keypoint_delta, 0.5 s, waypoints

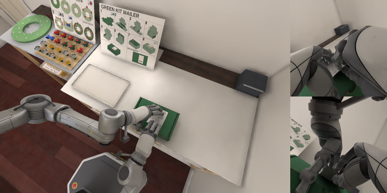R 13 625 133, 41 57 71, 29 -82 49, 0, tips 17 43 134, 25 57 135, 7 58 135, -11 55 130. L -2 654 151, 31 94 -11, -78 19 -60, 104, tips 8 20 127, 25 -122 129, 7 -123 129, -12 -122 125. Base. Camera 728, -4 91 41, 100 4 0

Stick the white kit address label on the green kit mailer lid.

R495494492494517488507482510t498486500i500511500m500510500r500513501 L501503502497499497497504498t500500500i500500500m498503501r500500501 B500500500
